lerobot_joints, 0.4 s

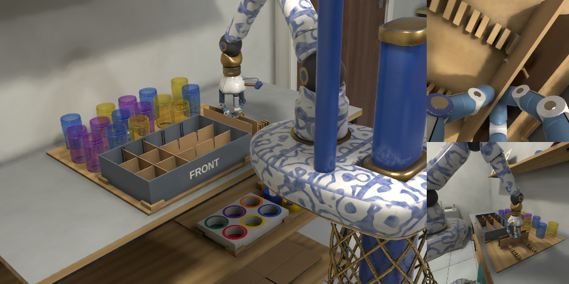R joints 27 43 15 105 -18 35 -90, 504 -121 74, 0 0 -100, 1 100 0, 5, tips 0 -13 147, 8 5 147, -7 5 147. Torso joints 589. Base. Camera -712 1104 803, 66 -61 -43, -70 -72 -5
{"j1.pos": 27.2, "j2.pos": 42.9, "j3.pos": 15.4, "j4.pos": 104.7, "j5.pos": -18.3, "j6.pos": 34.9, "j7.pos": -90.2, "grip.pos": 3, "thumb_x.pos": 0.0, "thumb_y.pos": -12.6, "thumb_z.pos": 146.8, "index_x.pos": 8.1, "index_y.pos": 5.1, "index_z.pos": 146.7, "middle_x.pos": -7.4, "middle_y.pos": 4.6, "middle_z.pos": 147.1, "t1.pos": 588.9, "forward.pos": 0.0, "left.pos": 0.0, "turn_left.pos": 0.0}

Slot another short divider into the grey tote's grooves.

{"j1.pos": 27.4, "j2.pos": 42.3, "j3.pos": 15.6, "j4.pos": 104.8, "j5.pos": -18.1, "j6.pos": 35.5, "j7.pos": -90.3, "grip.pos": 8, "thumb_x.pos": 0.0, "thumb_y.pos": 8.8, "thumb_z.pos": 134.0, "index_x.pos": -17.1, "index_y.pos": -10.2, "index_z.pos": 127.2, "middle_x.pos": 16.5, "middle_y.pos": -9.5, "middle_z.pos": 127.7, "t1.pos": 589.0, "forward.pos": 0.1, "left.pos": 0.1, "turn_left.pos": 0.0}
